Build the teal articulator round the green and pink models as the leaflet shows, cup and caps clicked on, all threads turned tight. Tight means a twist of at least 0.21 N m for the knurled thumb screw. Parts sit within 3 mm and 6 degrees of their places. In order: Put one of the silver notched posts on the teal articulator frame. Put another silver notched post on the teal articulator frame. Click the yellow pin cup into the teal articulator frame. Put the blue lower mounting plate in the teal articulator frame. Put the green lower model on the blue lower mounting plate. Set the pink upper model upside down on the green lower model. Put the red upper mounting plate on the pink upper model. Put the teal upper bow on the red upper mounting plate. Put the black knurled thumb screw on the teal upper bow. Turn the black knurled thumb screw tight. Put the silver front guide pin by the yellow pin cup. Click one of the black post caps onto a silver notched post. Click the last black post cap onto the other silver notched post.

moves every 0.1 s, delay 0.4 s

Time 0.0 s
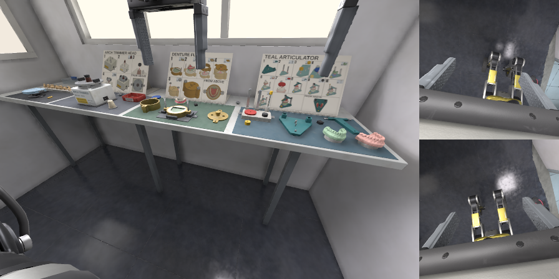C534 R556510300500600500591500459110e584473236 L483509328500600500591500459110e423479296

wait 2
L498499500
L496499501501499500500
L493498502501498499500
L490497502502497499500e493499493
L487495503502496499500e491498491
L484494503502496499500e489499490
L481494503503496499500e487500489
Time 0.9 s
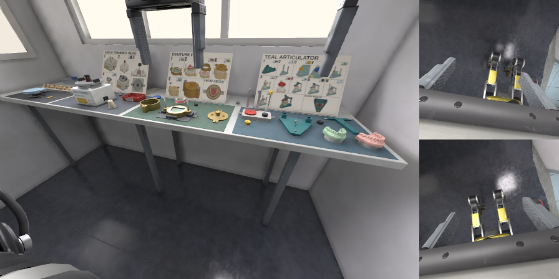C534 R556510300500600500591500459110e584473236 L481509328501600501592500460110e421479295

L479495503503495498500e485501488
L477494503503494498500e483502487
L475494502503494497500e482503486
L472495501503494497500e480505484
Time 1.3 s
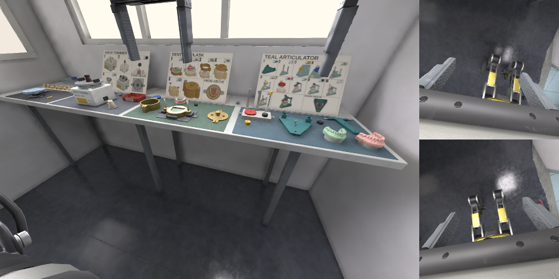C534 R556510300500600500591500459110e584473236 L474507329502600505594500466110e417479291

L470496501503493496500e479507483
L470497501503493496500e479509483
L469499500503493495500e478511483
L469501499503494495500e478514483
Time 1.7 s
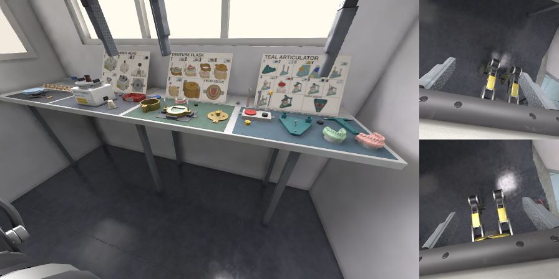C534 R556510300500600500591500459110e584473236 L463504330506599510597497474110e409481285

L469503498502494494500e478516484
L470506498501495493500e478519485
L471509498501496493500e479521487
L474511498501497493500e480523488
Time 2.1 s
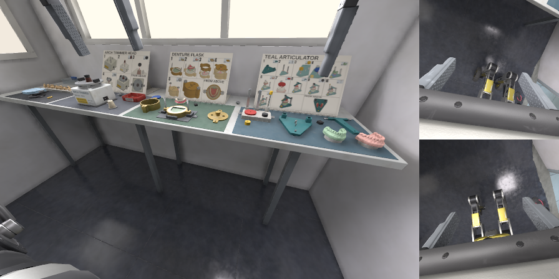C534 R556510300500600500591500459110e584473236 L450504330513598515598490484110e399486278

L478513498500497492500e482525491
L482515498500499492500e483527493
L486517499500500492500e485529496
L491518500500502492500e487529499
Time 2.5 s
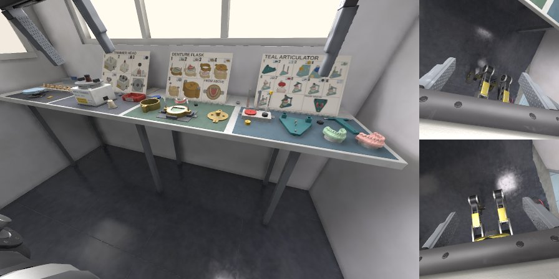C534 R556510300500600500591500459110e584473236 L437507330523596518597479490110e389495272

L496519501500503492500e490529503
L502519502500505493500e492529505
L507518503501506493500e495528509
L512516503501507494500e498527514
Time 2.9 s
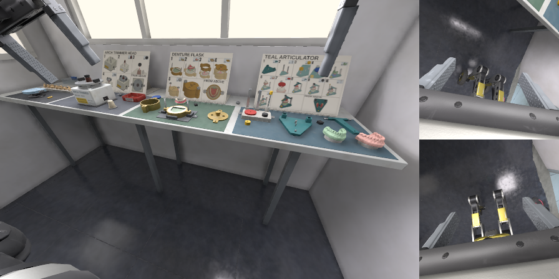C534 R556510300500600500591500459110e584473236 L431515329535592518594466490110e382508270

L516515502501509495500e500525516
L520514502501511496500e502523518
L522511502502512497500e504519520
L524510501502513498500e506513521
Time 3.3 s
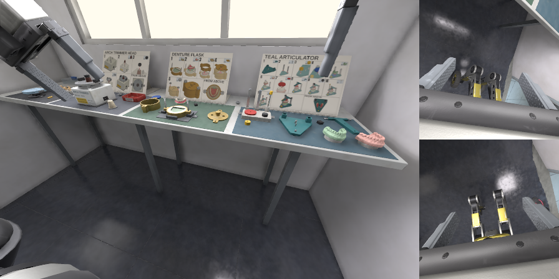C534 R556510300500600500591500459110e584473236 L434522330546587516588457482110e380520274

L524509500502514500500e508510521
L524509499503515501500e509507521
L523508498503515502500e511504520
Re501499500 L522507497503516504500e510499518
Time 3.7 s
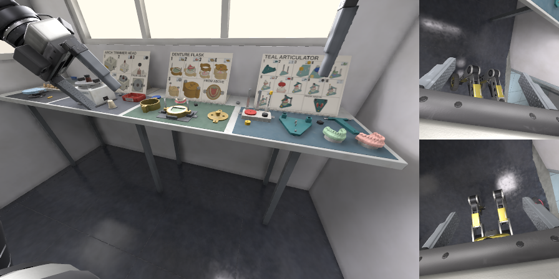C534 R556510300500600500591500459110e584473236 L443528331553585509581453465110e382528282

L520506496503516505500e511496517
Re500502500 L520505495503517506500e511492517
L518505495503516506500e511489514
L515504495503514507500e510488512
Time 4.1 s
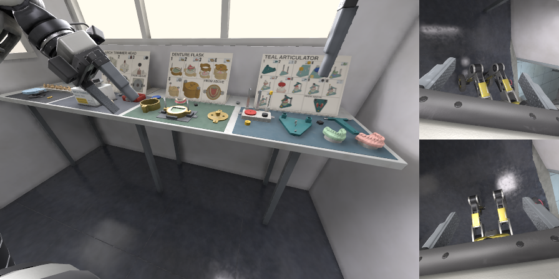C534 R556510300500600500591500459110e584473236 L453532330551586501573457446110e386531290

L513504495504513507500e510487511
L510503496504512508500e509486509
L507502496504511508500e509484507
L506501496504511508500e508484505
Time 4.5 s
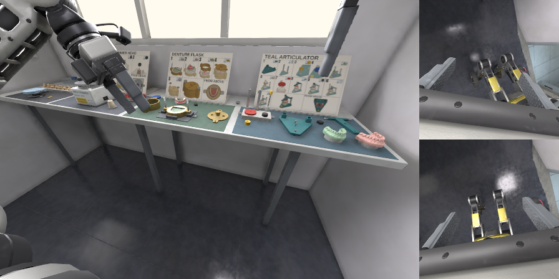C534 R556509300500600500591500459110e584473236 L461533328542591494561467428110e391526297

L504500497503510508500e507482503
L502500498503508508500e506483502
L500500498503507508500e505486501
L499500498503506508500e505485499
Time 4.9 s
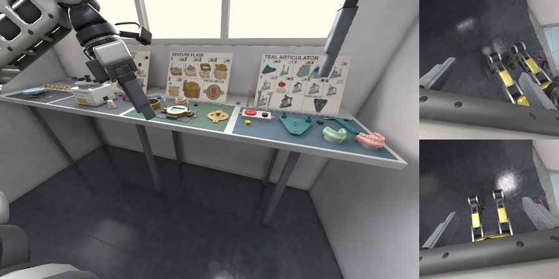C534 R556509300500600500591500459110e584473236 L464534326529595493551479416110e395519300

L498499498503505507500e504484497
L497498498503505506500
L496499499502504506500e503488497
L496499500502503506500e503487496
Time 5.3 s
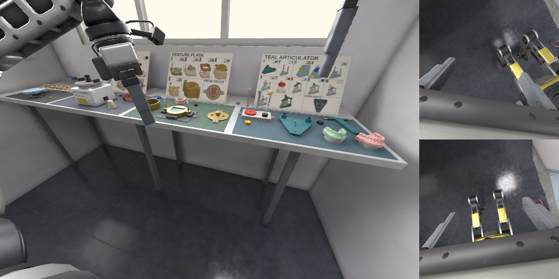C534 R556510300500600500591500459110e584473236 L465534325517598495543488411110e397512301

L497498500502502505500e502488496
L496499499501502504500
L496499500501502504500e501493497
L497499500501501503500e501493496
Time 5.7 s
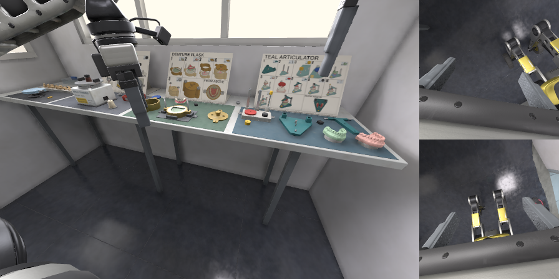C534 R556509300500600500591500459110e584473236 L463534325507600498538495408110e398507299

L498499500501500502500e501494497
hold
L499500500500501501500
hold
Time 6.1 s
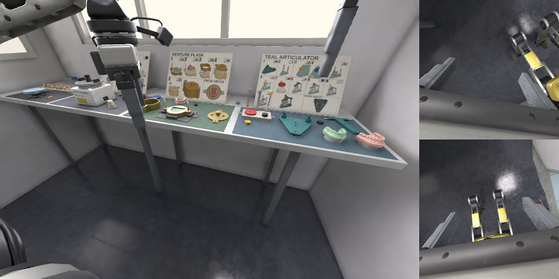C534 R556510300500600500591500459110e584473236 L462533325501600499536499407110e399504298

hold
B500500502
B500500510
B500500524
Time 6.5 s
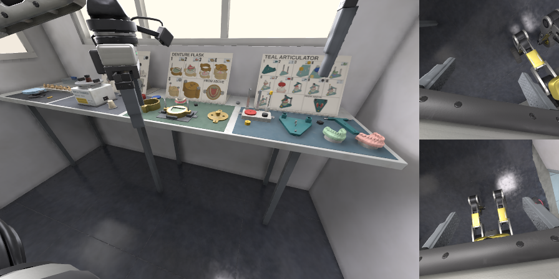C534 R556510300500600500591500459110e584473236 L461533325500600500535500406110e399503298

B500500539
R499500501 L499500500 B500500552
L499500500500499500500 B500500561
R499500500 B500500568
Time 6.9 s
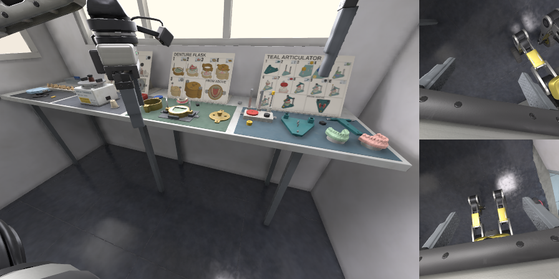C534 R556510300500600500591500459110e584473236 L461533325500600500535500406110e399503298

L499500499 B500500571
B500500572
B500500568
B500500561
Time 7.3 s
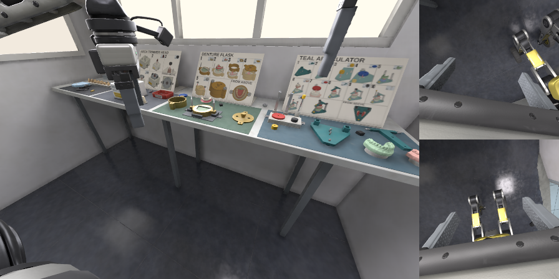C534 R555510300500600500591500459110e584473237 L461533325500600500536500407110e399503298

B500500551
B500500539
L501500501 B500500525
hold
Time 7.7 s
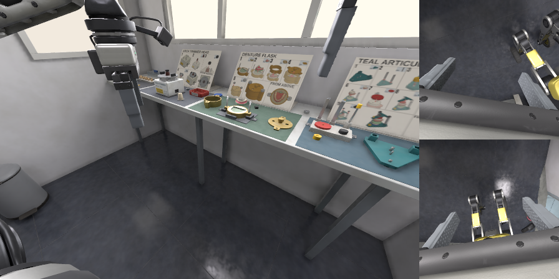C534 R555510300500600500591500459110e584473237 L461533324500600500536500407110e399503297

R501500499 L502500500 B504500500
B512500494
L501500501 B520500491
R501501502 B528500488
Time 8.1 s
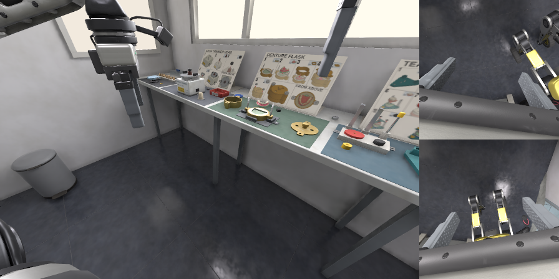C534 R555510300500600500591500459110e584473236 L461533325500600500536500407110e399503298

B536499485
B543499482
B550499479
L500500500500501500500 B555499477
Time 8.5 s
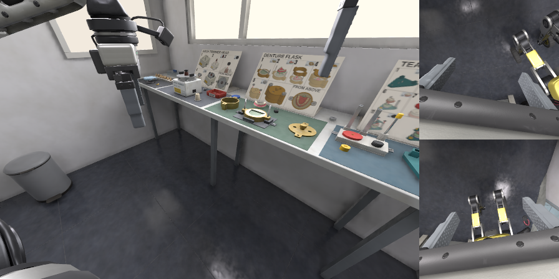C534 R555510300500600500591500459110e584473236 L461533325500600500536500407110e399503298

B560499475
B564499473
B567498472
L501501501 B569498471
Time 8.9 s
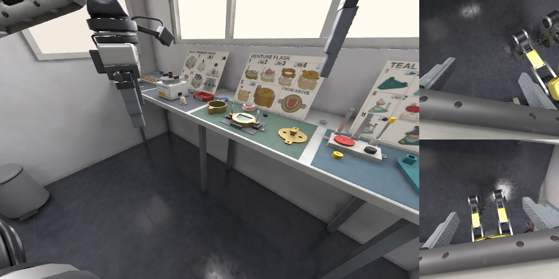C534 R556510300500600500591500459110e584473236 L461533325500600500536500407110e399503298

B570498470
B570498470
B570498470
B568498471
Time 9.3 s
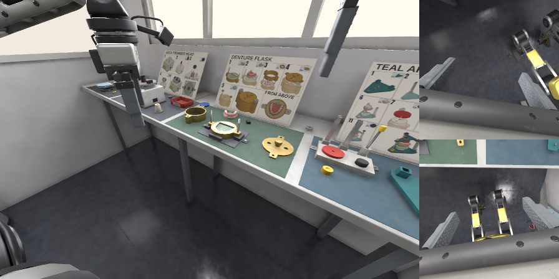C534 R556510300500600500591500459110e584473236 L461533325500600500535500406110e399503298

B565498472
B561498474
B557499476
B551499478
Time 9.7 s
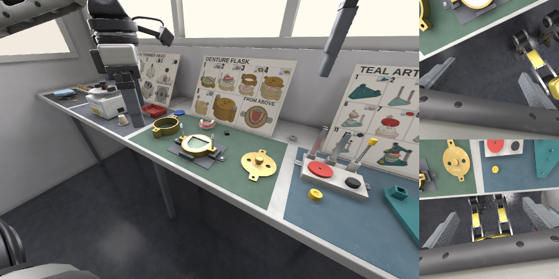C534 R556510300500600500591500459110e584473236 L461533325500600500535500406110e399503298

B545499481
L499499499 B538499484
B531500487
B523500490
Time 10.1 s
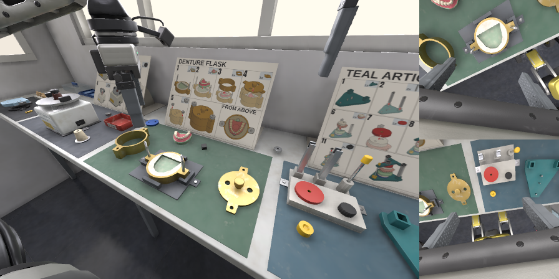C534 R556510300500600500591500459110e584473236 L461533325500600500535500406110e399503298

B515500493
B507500497
hold
hold
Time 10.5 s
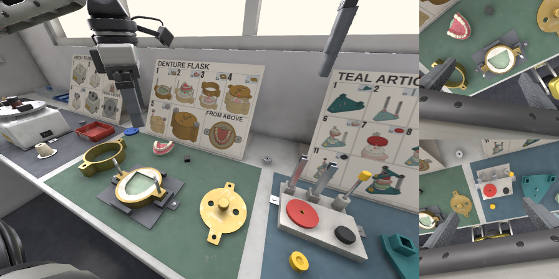C534 R556510300500600500591500459110e584473236 L461533325500600500535500406110e399503298

hold
hold
R497512502500500500485 L491505510500496500497
R494525504500500500460 L481510520500492500491
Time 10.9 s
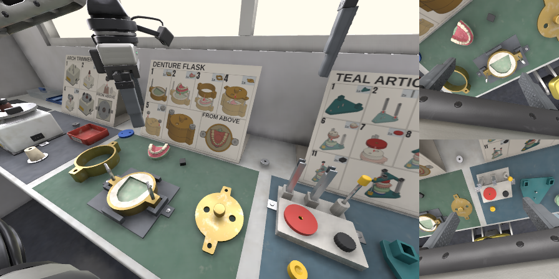C534 R556510300500600500591500459110e584473236 L461533325500600500535500406110e399503298

R491539508500500500463 L471517532500489500500
R489548509500500500467e509514515 L464520540500486500494
R487551509 L461522543500484500500
R488547508500500500496 L460523544500483501494e496510500
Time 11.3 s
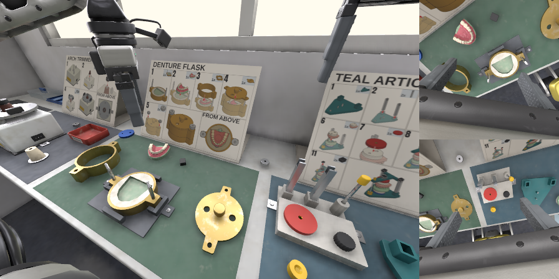C534 R554515301500600500591500459071e585474237 L457535329500600500541500409101e398506298

R492538505 L459523544501483501500
R497527503 L459522545501483500494
R499514501 L459523545501483500500
L460522544501484501495
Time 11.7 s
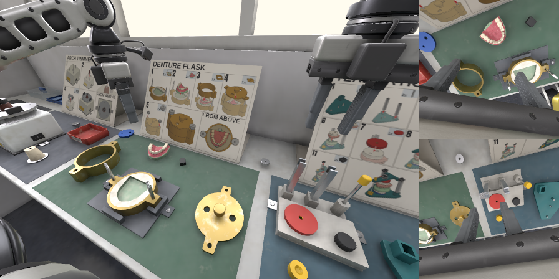C534 R549536305500600500591500459034e588479244 L441544347500600499560499420089e394513298

L461521543501484501500
L465520540501485501500
L475521529501490501500
L486519517501494500500
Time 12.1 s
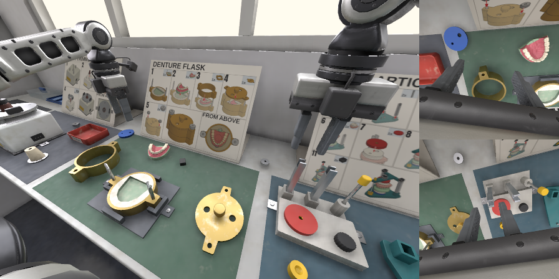C534 R548543305500600500591500459034e589481246 L424554366500600499578499438078e397515301

L494511508
L499504503
hold
hold
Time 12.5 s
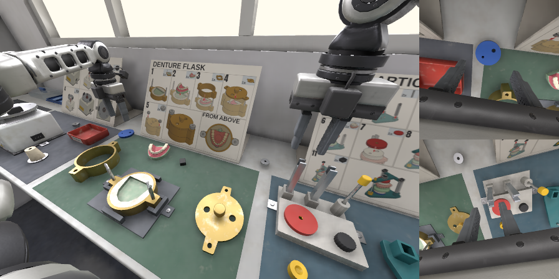C534 R548543305500600500591500459034e589481246 L412563378500600499587499451078e403516308

R501510499 L502510499
R502520498 L503520499
R501525499 L503527499
R500526499e502505504 L503528498500501500500
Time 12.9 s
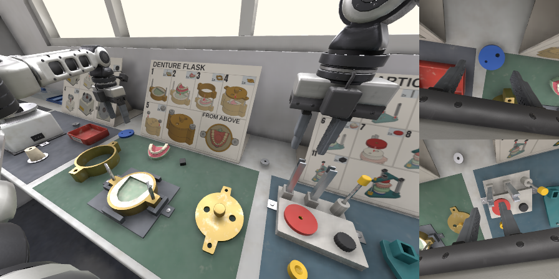C534 R548543305500600500591500459034e589481246 L412564379500600500588500452078e403516308

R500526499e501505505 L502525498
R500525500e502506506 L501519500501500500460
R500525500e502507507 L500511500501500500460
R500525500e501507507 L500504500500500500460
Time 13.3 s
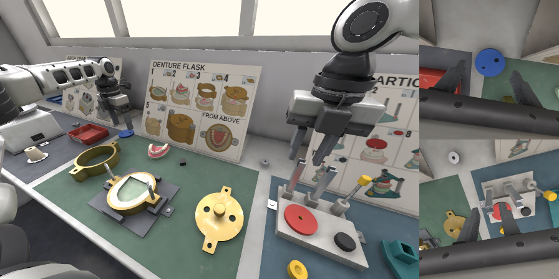C534 R549553305500600500591500459034e590484248 L413575379500600500587500451078e401520307

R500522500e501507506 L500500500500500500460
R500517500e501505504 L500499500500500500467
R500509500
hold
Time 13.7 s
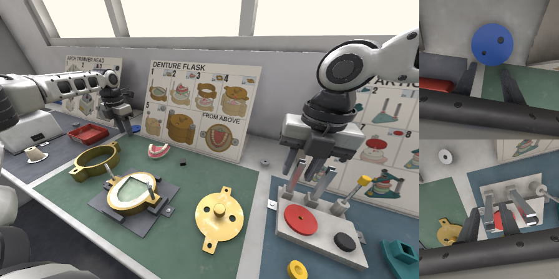C534 R549564305500600500591500459034e591487251 L413580379500600500587500451033e401522307

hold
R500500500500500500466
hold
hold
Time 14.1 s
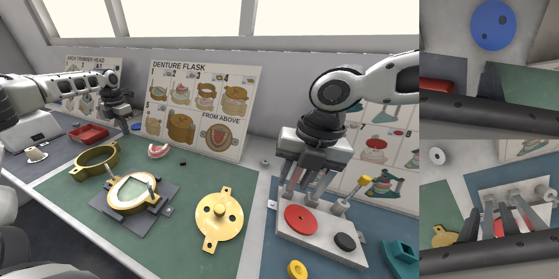C534 R549569305500600500591500459034e591488252 L413580378500600500587500451000e401521307

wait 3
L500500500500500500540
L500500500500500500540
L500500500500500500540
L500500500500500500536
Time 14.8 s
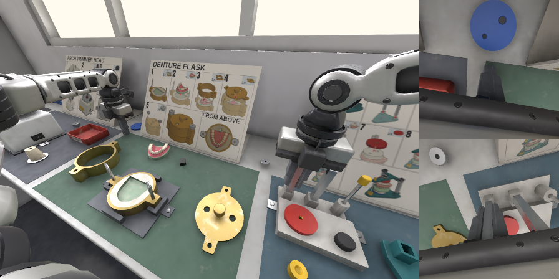C534 R549569305500600500591500459012e591488252 L413580378500600500587500451000e401521307

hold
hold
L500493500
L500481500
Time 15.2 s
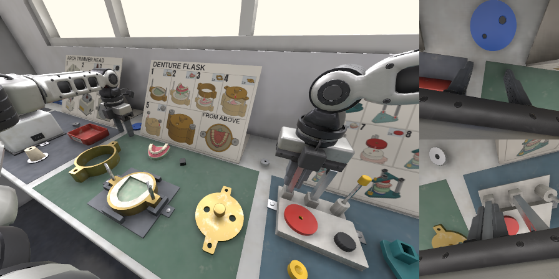C534 R549569305500600500591500459012e591488252 L413580378500600500587500451070e401521307

L501473501
L500472500
L500480500
L500490500
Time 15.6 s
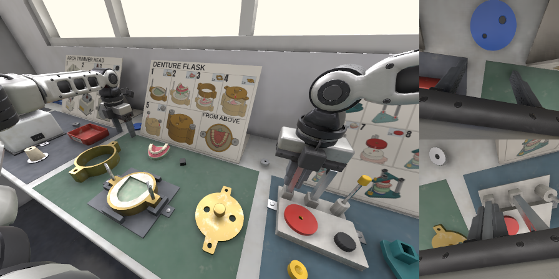C534 R549569305500600500591500459012e591488252 L413578378500600500587500451076e401521307

hold
hold
hold
R500487500 L503500506501507497500
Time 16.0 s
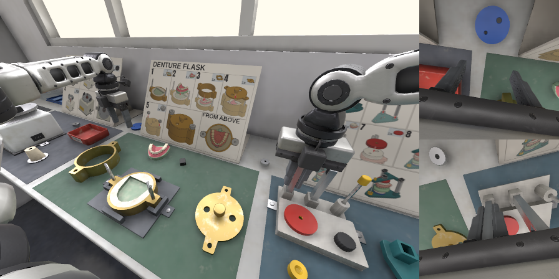C534 R549569305500600500591500459012e591488252 L414568379500600501587500451076e402518307

R500474498 L506500513503515494500
R500468487500501500500 L509500521506524490500
R500471473e507484473 L511499526509530488500
R501482457500502500500e512484465 L512499525511529489500
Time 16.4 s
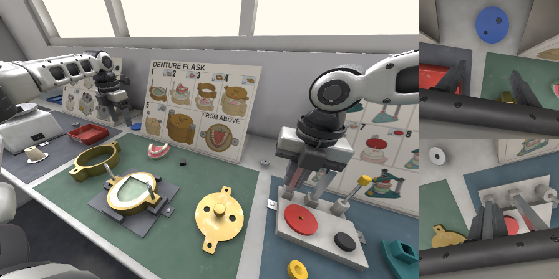C534 R549567305500600500591500459012e591488252 L414568380502600501585499448076e402518308

R503494446500502500500e517489460 L510499522511525491500
R510499442499503500500e522495455 L507499516508519494500
R520500445499503501500e531508454 L505499511506512496500
R535500455499503501500e539523453 L502499506504506498500
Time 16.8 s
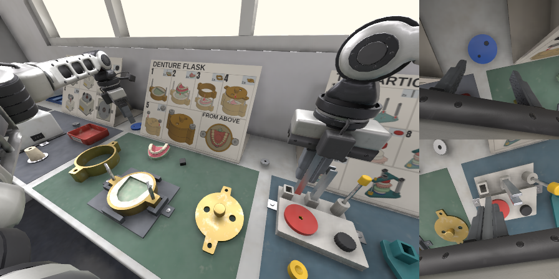C534 R549555294500600501591500458012e594482240 L418567389519598508558496419076e408520313

R548501467499503500500e541537454
R556501479499504499500e537544457 L500500500500500500500
R560501487499504499500e530547462 L500500500
R561501490499503499500e522546465
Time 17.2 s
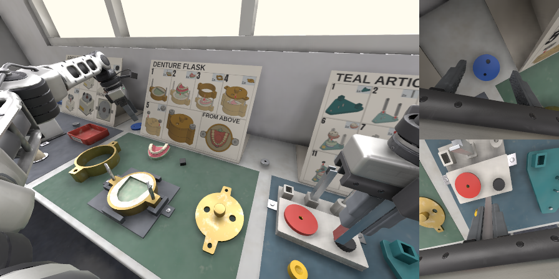C534 R558555271499600501589501454012e607485220 L421567395528595512540500408076e413522316

R561501490499503499500e514540467
R559500490499503499500e508533471
R554501491499503499500e505527477
R539508493e503521484
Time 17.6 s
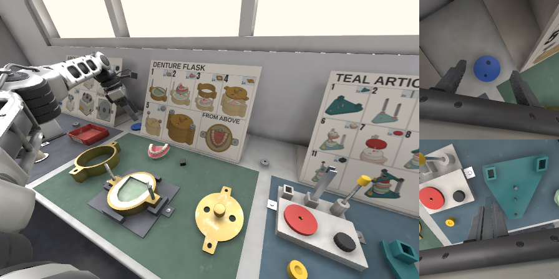C534 R582555264499600501586501450012e620505202 L421567395528595512540500408076e413522316

R523513496500501499500e501513490
R511509499500501499500
R503503500
hold
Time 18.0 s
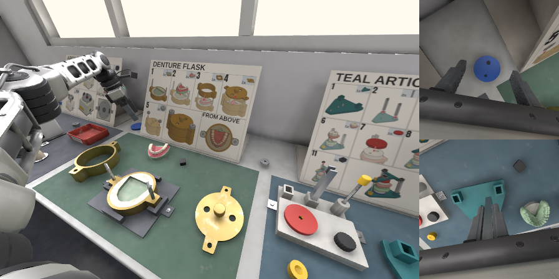C534 R604556260499600500584501446012e623517192 L421567395528595513540500408076e413522316

hold
hold
R501502500
R501504500
